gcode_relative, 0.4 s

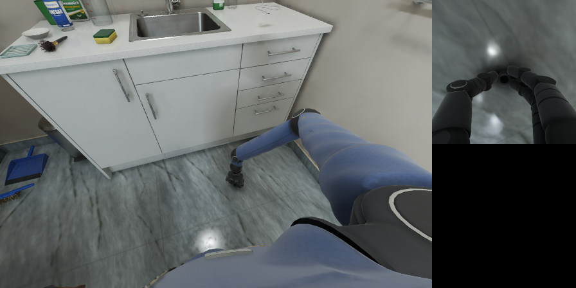R 640 -339 29, 3 -8 -100, -57 -82 5, 20, tips 0 -24 177, 15 16 178, -15 22 179. Base. Head -18 50. Camera 129 -28 1188, 61 -19 -77, -30 -95 0

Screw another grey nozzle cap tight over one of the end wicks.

G91 G1 X-3.7 Y4.3 Z7.7 A-10.6 B-8.3 C0.8 S14.7
M100 (index) 0.0 -6.8 0.1
